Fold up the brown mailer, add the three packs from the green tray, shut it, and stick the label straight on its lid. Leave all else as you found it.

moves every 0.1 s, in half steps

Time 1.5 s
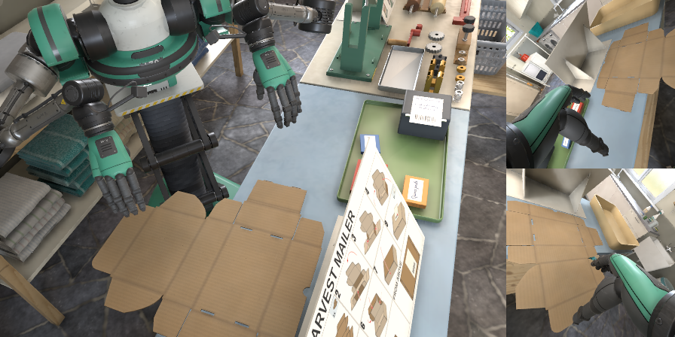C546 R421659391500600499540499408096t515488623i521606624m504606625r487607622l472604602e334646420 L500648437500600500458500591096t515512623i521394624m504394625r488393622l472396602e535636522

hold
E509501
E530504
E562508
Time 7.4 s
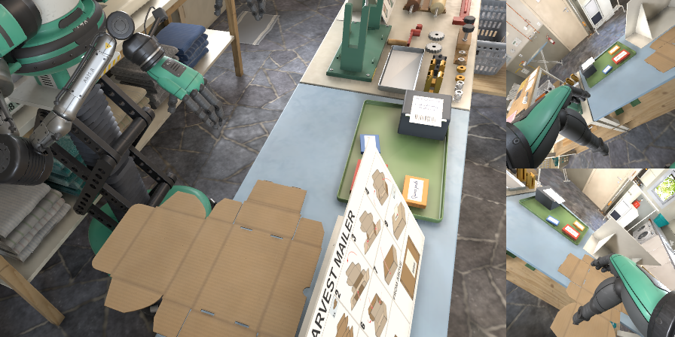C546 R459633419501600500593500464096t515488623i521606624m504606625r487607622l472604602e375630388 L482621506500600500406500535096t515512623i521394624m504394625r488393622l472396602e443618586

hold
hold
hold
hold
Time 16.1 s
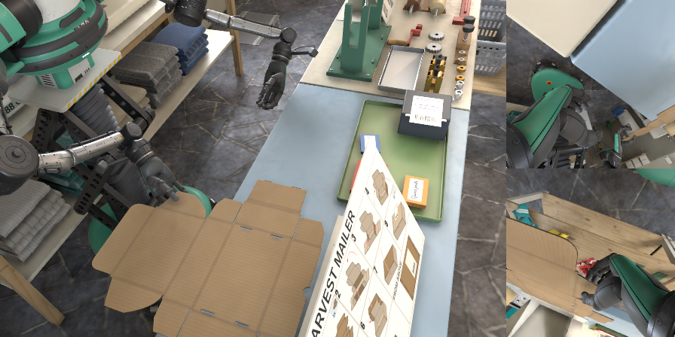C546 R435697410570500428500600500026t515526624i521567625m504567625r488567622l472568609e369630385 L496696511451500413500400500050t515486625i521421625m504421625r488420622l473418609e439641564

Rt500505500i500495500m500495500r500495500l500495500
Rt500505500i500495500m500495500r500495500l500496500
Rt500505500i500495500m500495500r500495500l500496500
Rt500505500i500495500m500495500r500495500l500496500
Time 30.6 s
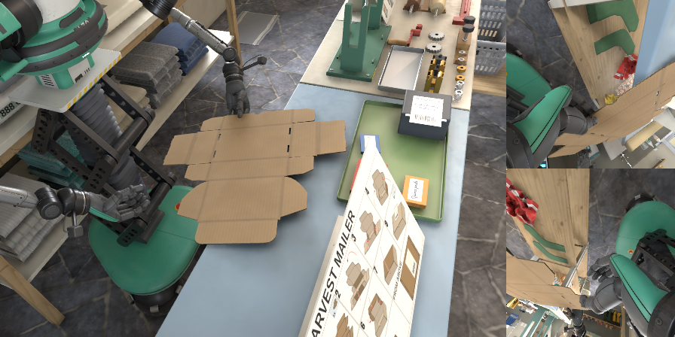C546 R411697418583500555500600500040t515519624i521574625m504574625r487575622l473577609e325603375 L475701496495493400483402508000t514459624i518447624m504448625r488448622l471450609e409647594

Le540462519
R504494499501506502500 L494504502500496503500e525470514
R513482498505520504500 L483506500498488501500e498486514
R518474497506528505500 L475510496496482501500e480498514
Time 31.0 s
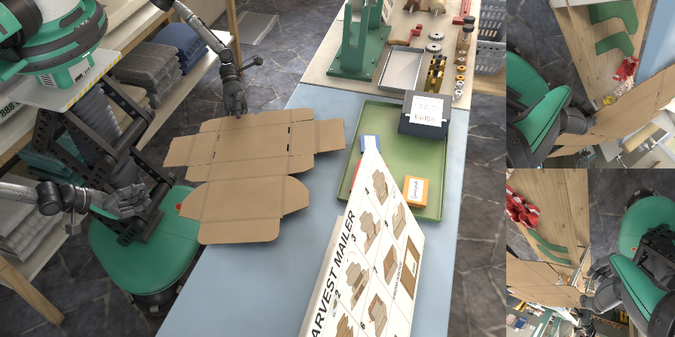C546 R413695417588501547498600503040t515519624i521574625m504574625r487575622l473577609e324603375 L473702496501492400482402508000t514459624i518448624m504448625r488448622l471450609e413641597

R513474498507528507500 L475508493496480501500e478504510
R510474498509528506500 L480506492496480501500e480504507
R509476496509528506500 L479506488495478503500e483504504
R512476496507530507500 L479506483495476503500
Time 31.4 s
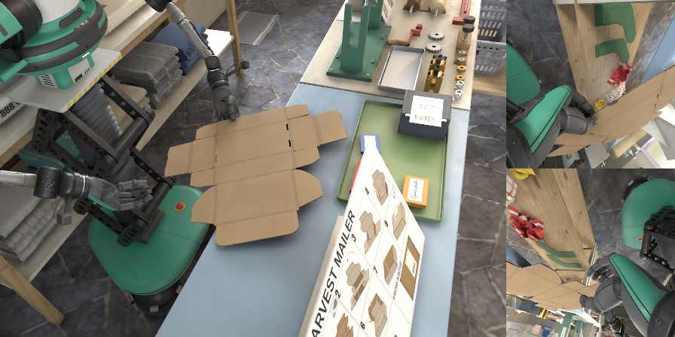C546 R415690416595502530495599509040t515519624i521574625m504574625r487575622l473577609e321601376 L470703494515489402481402508000t514460624i518448624m504448625r488448622l472450609e409642599

R509476496507532507500 L476504480495474503500
R504476495507534507500 L473502475493472505500
R504476495509534509500 L473500472492468506500e538488491
R503476493510534510500 L475502471493466505500e532500483
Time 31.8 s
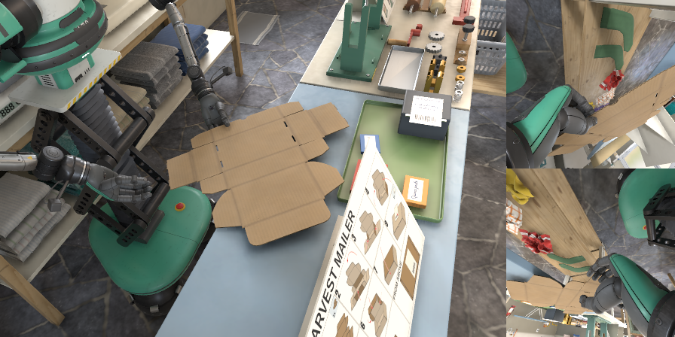C546 R417684413600508503492598517040t515519624i521574625m504574625r487575622l473577609e320600376 L464703488538484409480402509000t514460624i518448624m504448625r488448622l472450609e412641598

R505482489511532509500 L478504469493466505500e515518472
R510488486517530510500 L480504465493468505500e499534467
R515492482520530511500 L480500458493468505500
R518496480521528512500 L483500451495466506500
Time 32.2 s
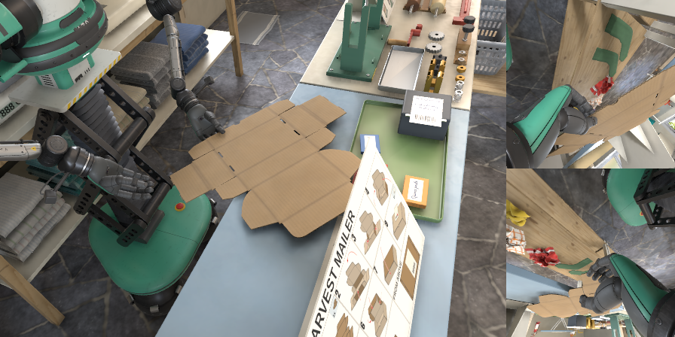C546 R418682410597516484490595530040t515519624i521574625m504574625r487575622l473577609e320600376 L461704481557481420479403508000t514460624i518448624m504448625r488448622l472450609e413647591

R521496481522524511500 L485498447495466506500
R521498481524524513500 L487498446493468505500
R519500482524524513500 L490496444493470505500
R520500483524526513500 L494496443493472507500
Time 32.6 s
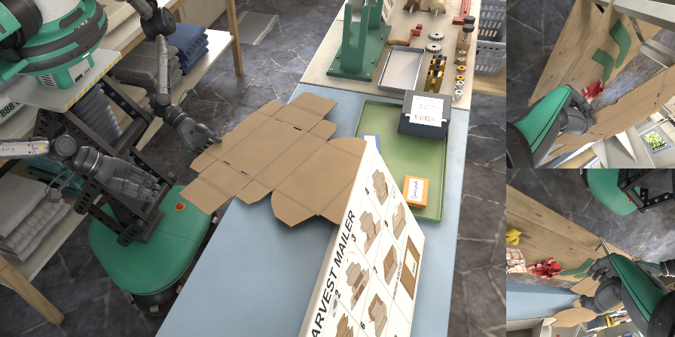C546 R423682405590530468489586550040t515519624i521574625m504574625r487575622l473577609e323600375 L459703469576480439480402508000t514460624i518448624m504448625r488448622l471449609e407659577

R520498486524526513500 L498494445495474506500
R519496489522524511500 L499494447495474506500e485526423
R519496489522524511500 L500492448495476506500
R518496490524524513500 L504490451497480507500r500503499l502503499
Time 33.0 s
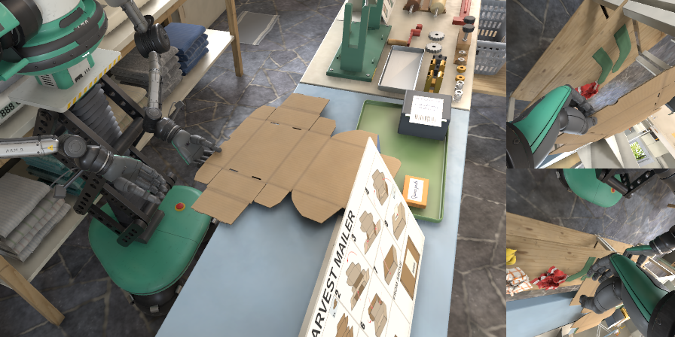C546 R427682402580544459492575566040t515519624i521574625m504574625r487575622l473577609e327601374 L460701458587480454482402507000t514460624i518448624m504448625r488448622l471449609e403665560

R517496493524526513500 L508488455497484507500e498508438
R518494495524526513500 L509486460499486508500e508502445
R519492496522524511500 L509482464500488510500
R518492497522524511500 L511480468500490510500
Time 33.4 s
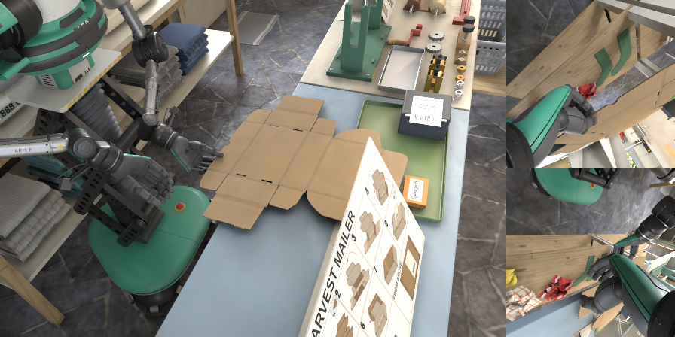C546 R430682400567559454500561579040t515519624i521574625m504574625r487575622l473577609e331601373 L462698449592486464486401505000t514460624i518448624m504448625r487448622l472449609e403666547

R519492499524524513500 L515480470501492509500
R519492499524524513500 L516484474501494509500
R521488502522524511500 L518490480500496507500
R521488502521524512500 L521490481500498507500
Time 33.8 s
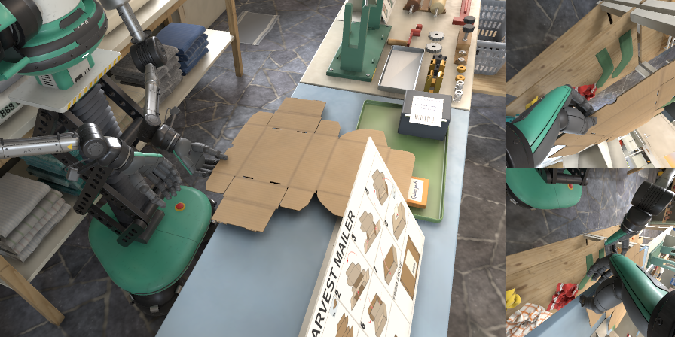C546 R433680400554571455509548587040t515519624i521574625m504574625r487575622l473577609e336602372 L465696445594490468491400503000t514459624i518448624m504448625r487448622l472450609e403665539

R521486505524524513500e523506498 L521492481502500506500
R521486505524526513500e522510500 L520494483502500506500
R522484507524526513500 L521496485
R525482507522524511500 L520498486
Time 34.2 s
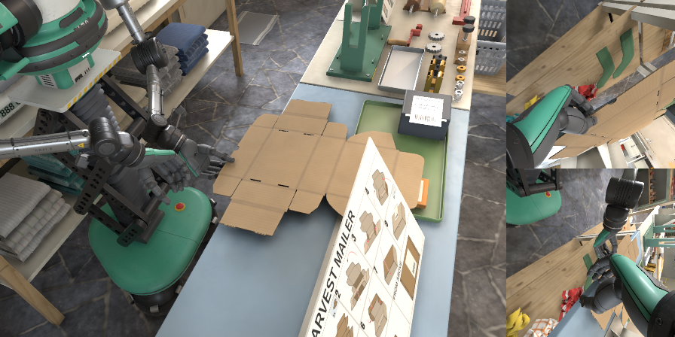C546 R437678402538583460522533592040t515519624i521574625m504574625r487575622l473577609e342603372 L470694441595494468495400502000t514459624i518447624m504448625r487448622l472450609e405664534

R525482507522524511500 L521498488e515492487
R526480509522524511500 L522498490e518492487
R526478509524524513500 L522502490
R529478509524524513500 L522502490
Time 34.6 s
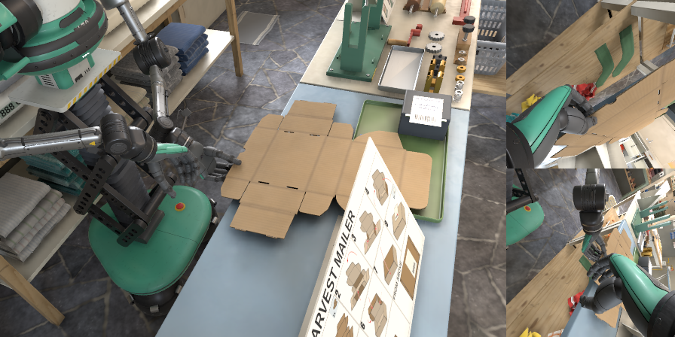C546 R442674404524593470537520591040t515519624i521574625m504574625r487575622l473577609e347603372 L474694438595494468494400502000t514459624i518448624m504448625r487448622l472450609e408662531

R529476509522524511500 L517500493t505466482r500504498l503502499
R530476511522526511500
R532474511522526514500
R534472510522524514500
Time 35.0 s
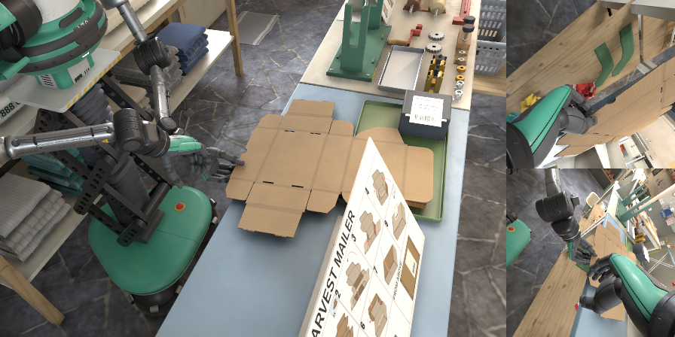C546 R449668407508599486554507584040t515519624i521574625m504574625r487575622l473577609e354604373 L476694437595494469495400502000t514459624i518448624m504448625r487448622l473449609e409662529

R536470509522524511500
R536470509522524511500
R527478508519518509500
R512488504
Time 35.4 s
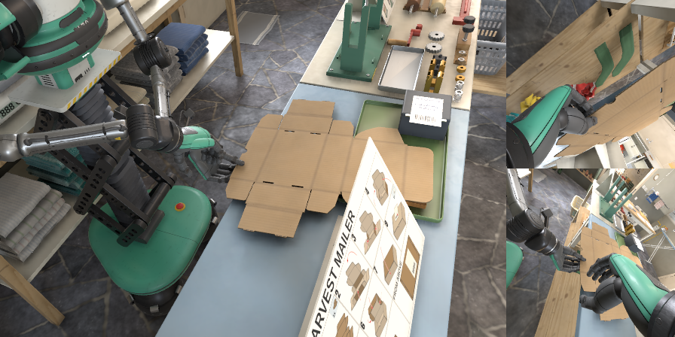C546 R455663410500600500566500575040t515519624i521574625m504574625r487575622l473577609e360604374 L476695437595494468495400502000t514459624i518448624m504448625r487448622l473449609e409662530

Lr501503499l501502499
R500500500499502498500
hold
R500500500500500500500
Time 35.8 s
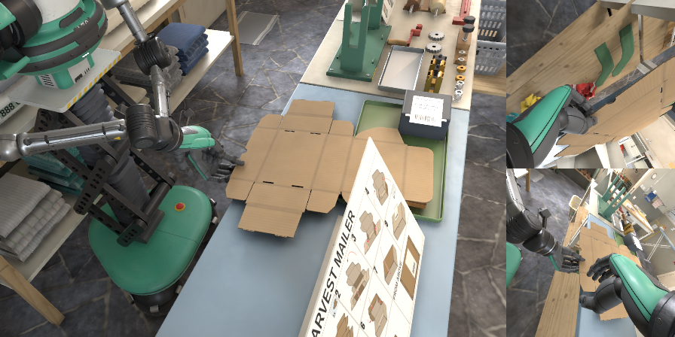C546 R455662410500600500567500575040t515519624i521574625m504574625r487575622l473577609e360604374 L476694437595494468495400502000t514459624i518448624m504448625r487448622l472449609e409662530

L501500502498502501500
L501500504498508501500
R500500500 L500502507500510500500t504467483r501504498l501502499
L499502508500512500500
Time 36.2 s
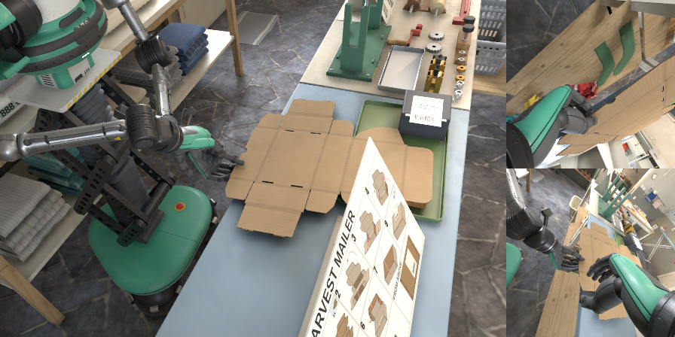C546 R455662410500600500566500575040t515519624i521574625m504574625r487575622l473577609e360604374 L476695438593494465495400502000t514459624i518448624m504448625r487448622l472449609e409662532

L499500506498510501500
L501502504498508501500
L501502502500506500500
hold
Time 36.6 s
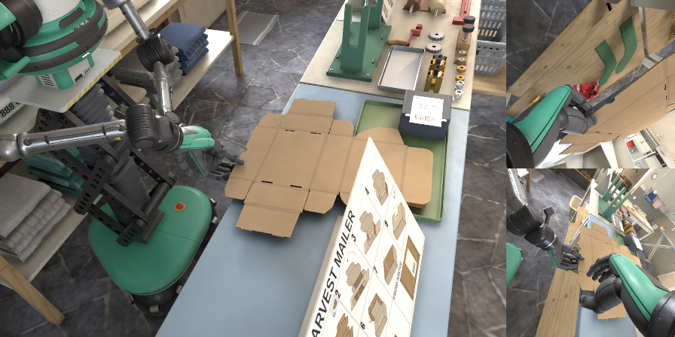C546 R455662410500600500566500575040t515519624i521574625m504574625r487575622l473577609e360604374 L476695439591495459495400502000t514459624i518448624m504448625r487448622l472450608e410663536

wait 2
L500498503t502482493i502509496m500506496r500503499l500501500
Lt501500500i500501500m500501500r500501500l500499500
L497500502t500501500i499499500m500499500r500499500
L494500502t500501500i499498500m500498500r500498500l499498500
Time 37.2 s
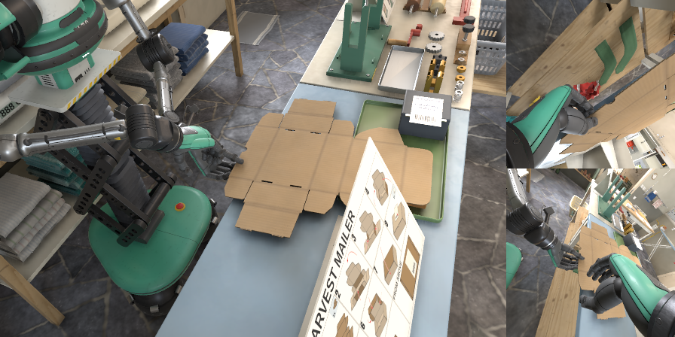C546 R455662410500600500566500575040t515519624i521574625m504574625r487575622l473577609e360604374 L476695439591495459495400502000t514462625i518446625m504447626r487447623l472450608e410663536

L486500505t500501499m500498499r500497500l500497500
L480498509t500502500i500497500m500497500r500497500l500497500
L469496515t500509499i500490500m500492500r501492499l500490500e492506520
L459494519t500513500i501485500m500487500r501487500l500483501
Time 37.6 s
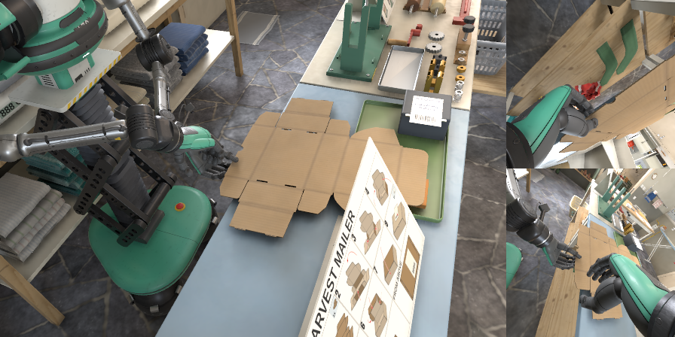C546 R455663409500600500566500575040t515519624i521574625m504574625r487575622l473577609e360604374 L471695441591495459495400502008t514465624i518442625m504442625r487443622l472445608e408664539

L452488522t500516500i502482501m500487500r501484499l499483501
L447476522t500512500i502488501m500488500r500490500l500485501
L453460520i502495500r500492499l501490500
L461442518t501503500e492502520
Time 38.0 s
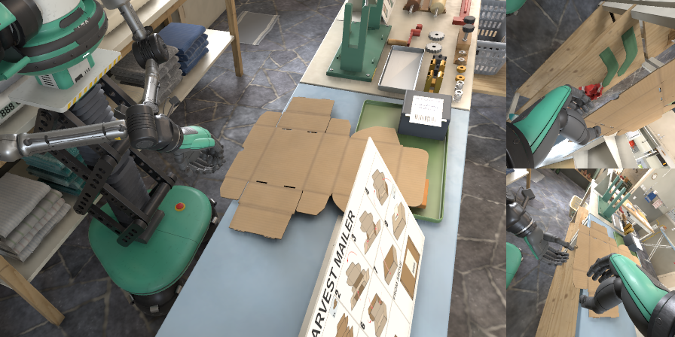C546 R455662410500600500566500575040t515519624i521574625m504574625r487575622l473577609e360604374 L460690446591495459495400502039t514480624i520425625m504427625r488428622l472425610e403666545

L470426513r500497500e501500512
L480420509e501500502
L489448505
L498480501
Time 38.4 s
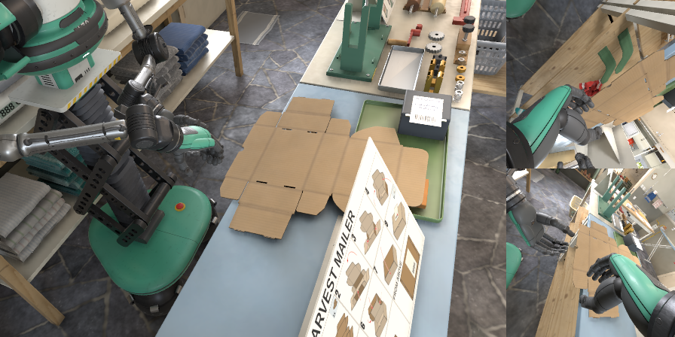C546 R455663410500600500566500575040t515519624i521574625m504574625r487575622l473577609e360604374 L455676448591495459496400502041t515481624i521425625m504426625r488425622l473423609e403666547

hold
hold
hold
L503496500499500498500
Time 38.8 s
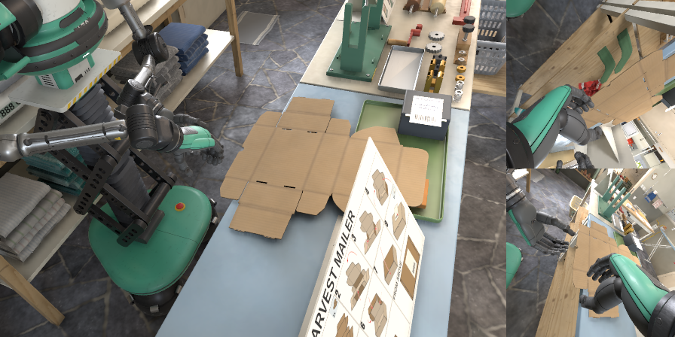C546 R455663410500600500566500575040t515519624i521574625m504574625r487575622l473577609e360604374 L456675448591494459495400502041t515481624i521425625m504426625r488425622l473423609e403666546

L514488502499502491500
L530476508496504481500e505498518
L542462515497508471500e502498528
L550448519500512461500e506498537
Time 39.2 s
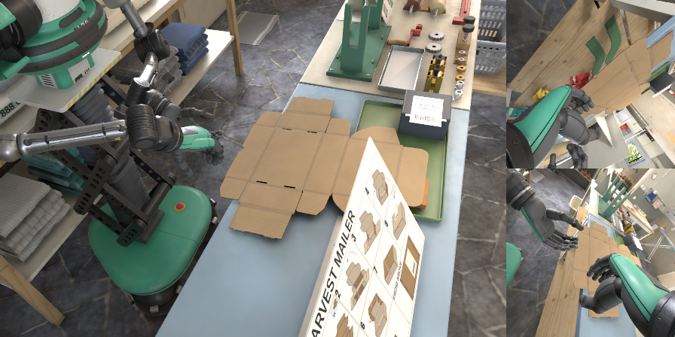C546 R455662409500600500566500575040t515519624i521574625m504574625r487575622l473577609e360604374 L463668450587479455478402505041t515481624i521425625m504425625r488425622l473423609e404666550

L555434523502514450500e512494545
L550420523506520439500e514490551
L539410524512524430500e514486561
L524406524519528423500e514482566
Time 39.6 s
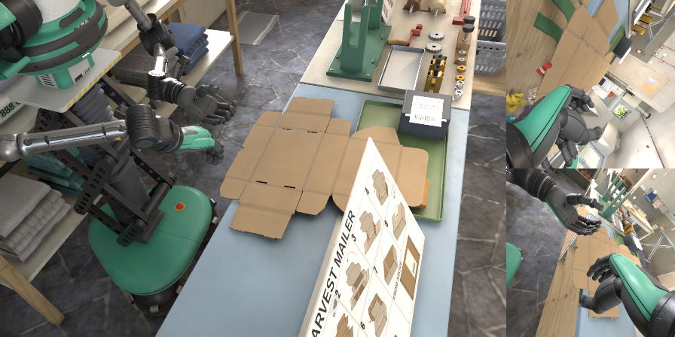C546 R455662410500600500566500575040t515519624i521574625m504574625r487575622l473577609e360604374 L472649454560447440437423506041t515481624i521425625m504425625r488425622l473423609e407664561

L505408521529532416500e515478570
L481422515540536411500e514472573
L461446510552538410500e516466575
Re502492499 L450476508562538410500e516458575
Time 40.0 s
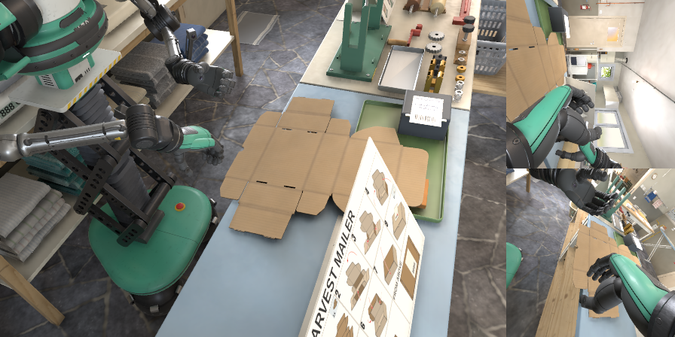C546 R455663410500600500566500575040t515519624i521574625m504574625r487575622l473577609e360605374 L464634456503451413404474511041t515481624i521425625m504425625r488425622l473423609e411658576

L446510511572536411500e515454570
L451544520580534412500e514450568
L465572534586530418500e514446566
L485588552589526425500e515442560
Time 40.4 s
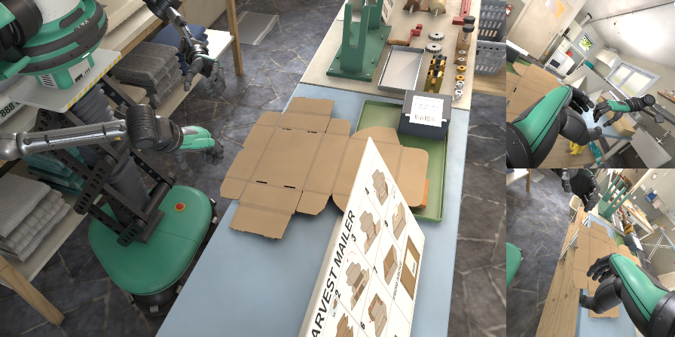C546 R455663410500600500566500575040t515519624i521574625m504574625r487575622l473577609e360604374 L454649462469520407409522535041t515481624i521425625m504425625r488425622l473423609e413648591

L508594570590520430500
L526590587589516435500
L542576598582510443500e509444540
L551556601575504450500e504450534
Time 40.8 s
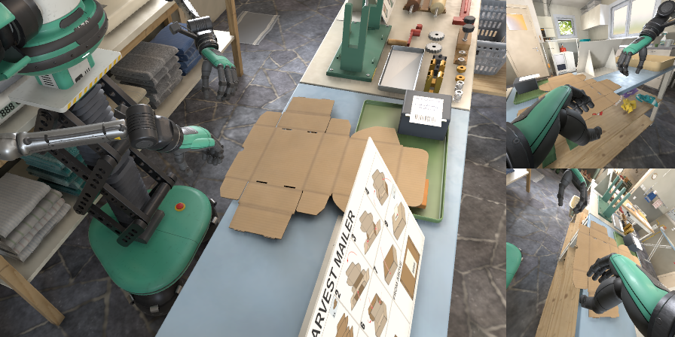C546 R455662410500600500566500575040t515519624i521574625m504574625r487575622l473577609e360604374 L462669483486582444426529561041t515481624i521425625m504425625r488425622l473423609e415635602

L553538597567502456500e506456525
L551522587555500464500e505462521
L543510572544498472500e503472515
L532502553532498480500
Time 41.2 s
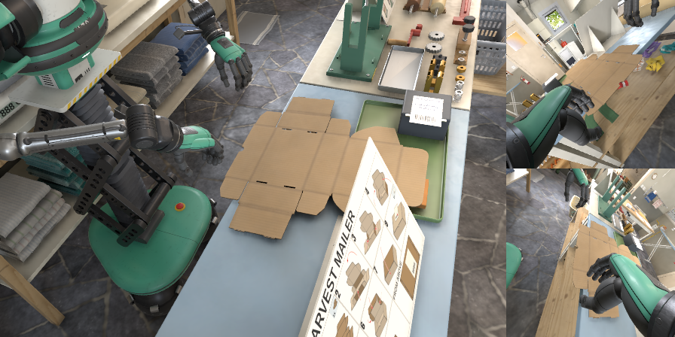C546 R455663410500600500566500575040t515519624i521574625m504574625r487575622l473577609e360604374 L473674503510597480432521570041t515481624i521425625m504425625r488425622l473423609e416626607

L517500532519498489500
L508500514509498496500
hold
hold
hold
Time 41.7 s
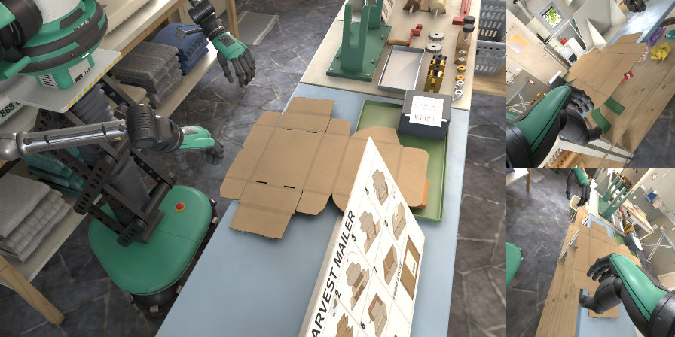C546 R455662410500600500566500575040t515519624i521574625m504574625r487575622l473577609e360604374 L475674506513598486432519571041t515481624i521425625m504425625r488425622l473423609e417624607

Lt500502500i500497501m500501499
Lt500509501i499489502m501514492r500509497l500503500
Lt500520501i497479501m502528474r501527483l503519494
Lt500524500i495477499m502528462r502534463l507537476
Lt500522498i496481497m502514463r502523455l506533459
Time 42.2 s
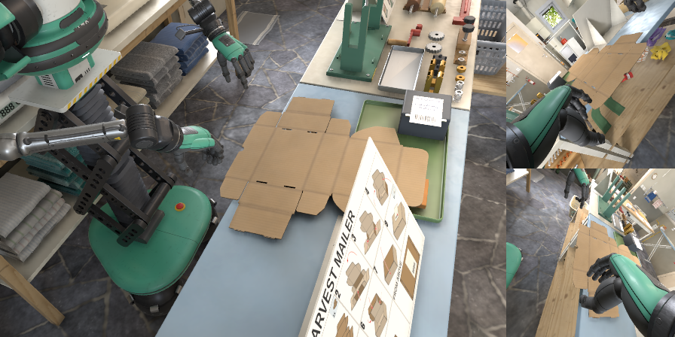C546 R455662410500600500566500575040t515519624i521574625m504574625r487575622l473577609e360604374 L475674506513598486432519571051t515495626i519409627m504448608r488444611l475436606e417624607

Lr501510466l503516460
Lm500501491r501501485l501503477
Lm500501494
Lr500500498l500500498
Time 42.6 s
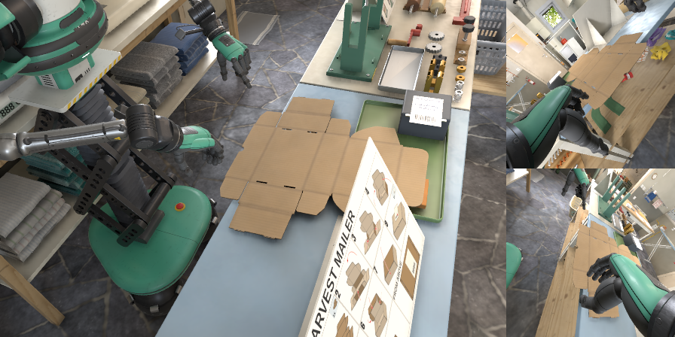C546 R455662410500600500566500575040t515519624i521574625m504574625r487575622l473577609e360604374 L475674506513598486432519571071t515512623i516395624m506456577r490461571l479462563e417625607

Lr500500498l500500498 B503500500
L500498500r500500498 B510502498
Lr500500498l500500498 B518504497
Lr500500498 B525505496
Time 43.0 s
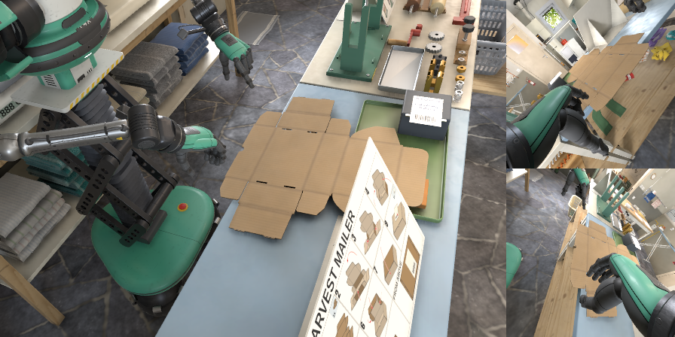C546 R458662408501600500567500574040t515519624i521574625m504574625r487575622l473577609e364604373 L478673505513598486432519571071t515512623i516395624m506456574r490461568l479461561e421624606

B532506495
Lr500499499 B536508494
B537508493
Lr500499499 B536507493
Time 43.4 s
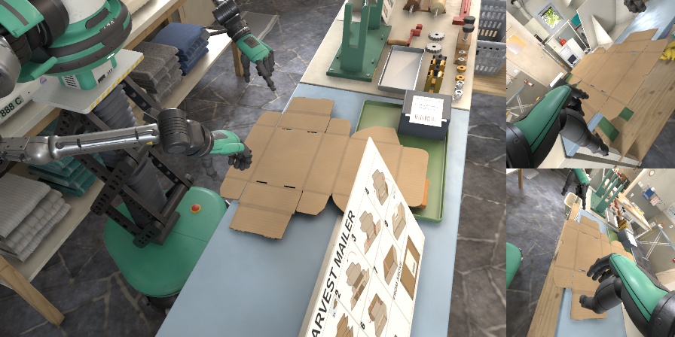C546 R473663404500600500568500573040t515519624i521574625m504574625r487575622l473577609e377604370 L495674500512598486433519572071t515512623i516395624m506456574r490460567l479461560e438624603

B533506494
B528506496
B521505497
B513503498
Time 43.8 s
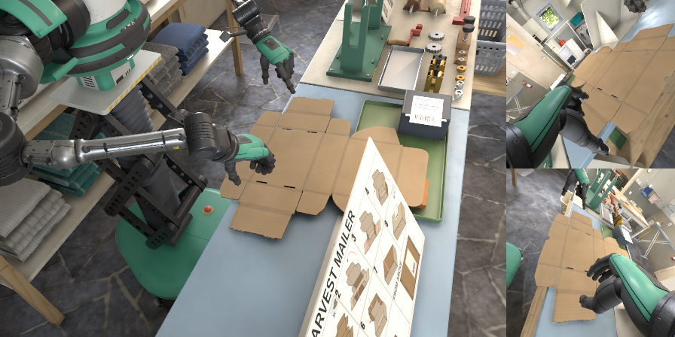C546 R484663400500600500569500572040t515519624i521574625m504574625r487575622l473577609e387604368 L508674496512598486434518573071t515512623i516395624m506456574r490460566l479461560e452624599

hold
hold
hold
hold
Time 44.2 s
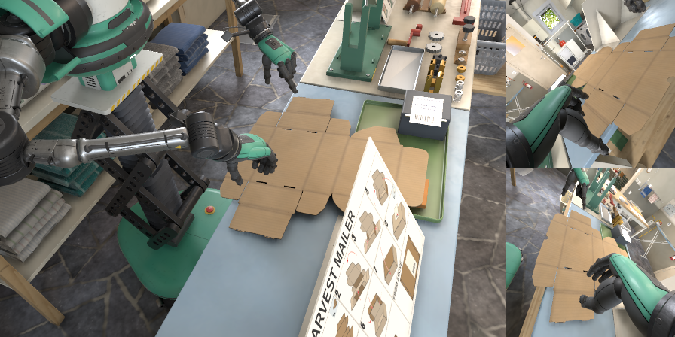C546 R484662400500600500569500572040t515519624i521574625m504574625r487575622l473577609e388604368 L508673496513598486435519573071t515512623i516395624m506456574r490460566l479461560e454624599

hold
hold
hold
hold
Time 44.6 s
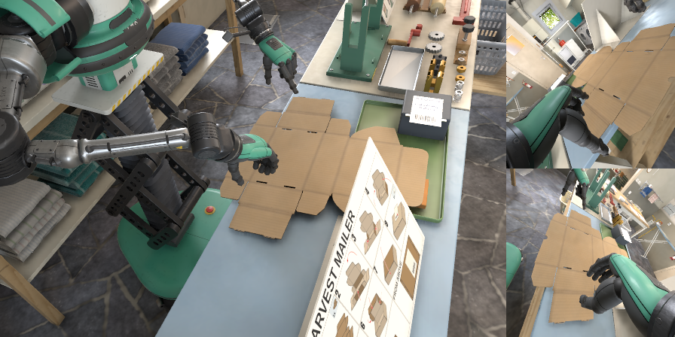C546 R485663400500600500569500572040t515519624i521574625m504574625r487575622l473577609e388604368 L509674496512598486434519573071t515512623i516395624m506456574r490460566l479461560e454624599

R526522528500492500500t500501500m500498500r500498500l500499500 L471516472498494497500t500495501i499501500
R554548555500484500500m500499500r500496500l500496500 L445532444495488494500t500489501i499506501
R565560566500480500500t501510498i500495499m500497499 L436538433492486493500t500485500i500511501
R567558565499480498500t500502500i500498500m500498500l500498500 L436536433491486492500t500487497i500514498
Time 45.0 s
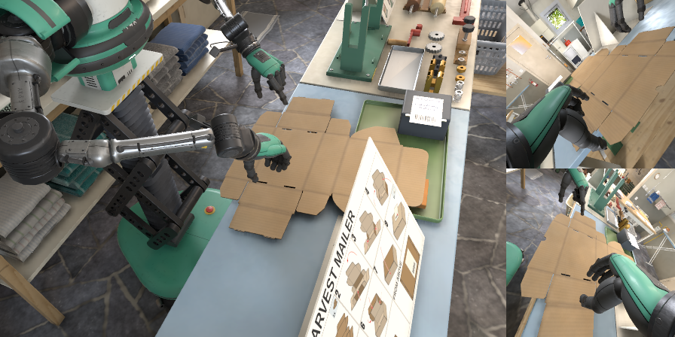C546 R494671409500600500562500579036t515522624i521573625m504572625r487572622l473574609e401609372 L499680486517597484430523568058t515502624i515402625m506456574r490460566l479461560e448639592

R565556566499480498500t500505499i500498500l500499500e587530549 L434534432493486490500t500489491i500513493
R562556566499480498500t501515497i500493499m500495499e586530558 L433536435494486492500t501488484i500513486
R561556564499480498500t500501500i500499500m500499500e581532567 L445540444494488492500t501491486i501512485
R556558558499484498500t501509498i500495499m500497499 L459546456495492494500t500495495i501506495
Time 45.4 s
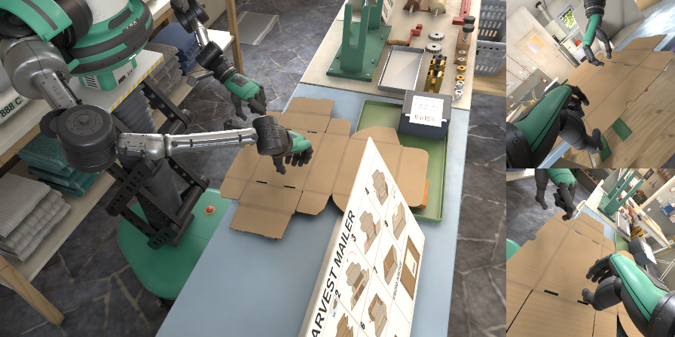C546 R508684423499600500549500587020t516533622i521567624m504568625r487571622l473573609e420616385 L486688472524595481426531559032t517486610i516421612m506456574r490460566l479461560e435656579

R539554538500490497500t499490502i500503501m500502501 L479550476498496497500t499494498i500505499m500500499r500500499l500499499
R519552518 L496548491t500499498i500500498m501500500r499500500
R506544505499498498500 L499530498t500499497i500501496m500500501
R498536501m500503501 Lt500499498m500500501
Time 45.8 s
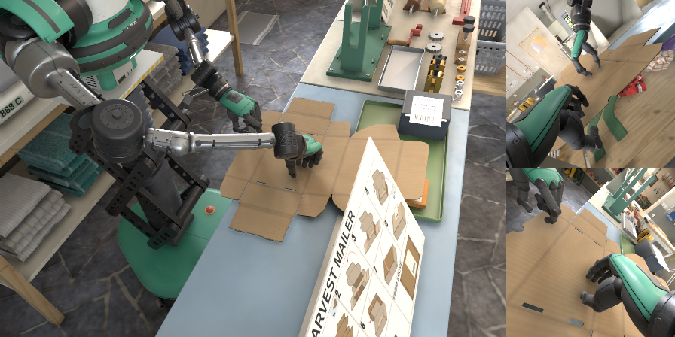C546 R514692429500600500545499589029t517525624i521568625m504568625r487571622l473573609e427621394 L483697469526595480425532558027t516483607i516424608m506456574r490460566l478460559e429659575

R496540498i500503501 Lt501494499i501505498m500500499
Rt498498501i500504501 Lt501488497i502511496m500500497r501500497l501500498
Rm500504501 Lt500501500i500500501m500501500r501500500l500501501
Rt498498501i500505501 Li499496502m500500501
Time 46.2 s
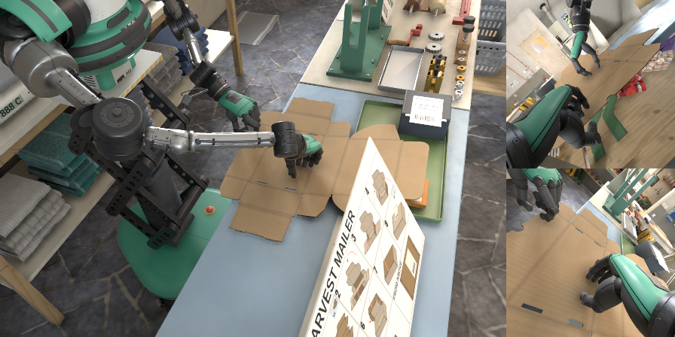C546 R514692429501600500545500589029t516524624i521567624m504568625r487571622l473573609e427621394 L482697469526594480425533558016t517475605i517431606m506456573r490460564l479461558e429659575

Rt497498501i500506501m500505501 Li499494502
Rt497498502i500507502
R495540496501500502500t498497501i500505501m500503501 L508502497
Rt499502500i500501501m500499500 L512502496
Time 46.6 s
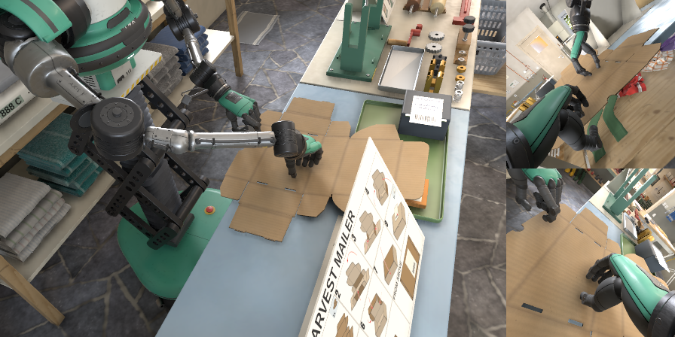C546 R514692429501600499545500589030t516525624i521568625m504571625r487571622l473573609e427621394 L482697469526594480425533558026t516481606i516425608m506456574r490460566l478461560e429659575

Rt499507499i500498500m500497500 L512502496
Ri500498500
hold
Rt499507499
Rt499505499i500500501
R495538496t499504500i500501500m500501500 L512504496
